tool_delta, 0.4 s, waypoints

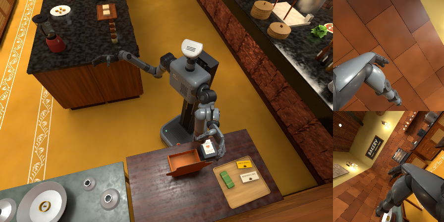R -484 941 995, -21 -14 -97, -97 -7 22, 96, tips 17 -13 122, 29 106 123, 6 107 125, -18 107 121. L 203 757 275, -71 -12 -69, -71 12 70, 96, tips 17 13 122, 29 -106 123, 6 -107 125, -18 -107 121. Base. Camera 1419, 1 85 52, 100 -2 0

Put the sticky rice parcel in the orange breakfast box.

R500500500 L500500500 B500500645
